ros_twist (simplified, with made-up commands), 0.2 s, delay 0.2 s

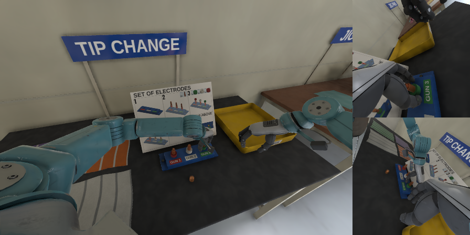R 563 -44 148, 0 0 -100, -6 100 0, 42, tips 15 19 125, 21 75 126, 4 76 126. L 547 135 52, 2 2 -100, -99 17 -1, 39, tips 15 -20 124, 22 -74 125, 4 -74 125. Base. Head 31 39. Camera 145 45 543, 66 41 -63, 52 -85 0

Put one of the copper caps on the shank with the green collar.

right_twist: {linear: {x: 0.000, y: 0.000, z: 0.000}, angular: {x: 0.00, y: 0.00, z: 0.00}}
right_gripper: {position: 0.037}
right_thumb: {thumb_x: -0.001, thumb_y: 0.011, thumb_z: 0.000}
right_index: {index_x: 0.000, index_y: -0.010, index_z: 0.000}
right_middle: {middle_x: 0.000, middle_y: -0.015, middle_z: 0.000}
left_twist: {linear: {x: 0.000, y: 0.000, z: 0.065}, angular: {x: 0.00, y: 0.00, z: 0.00}}
left_gripper: {position: 0.040}
left_thumb: {thumb_x: 0.000, thumb_y: 0.000, thumb_z: 0.000}
left_index: {index_x: 0.000, index_y: 0.000, index_z: 0.000}
left_middle: {middle_x: 0.000, middle_y: 0.000, middle_z: 0.000}
cmd_vel: {linear: {x: 0.000, y: 0.000}, angular: {z: 0.00}}
head: {pan: 0.00, tilt: 0.00}
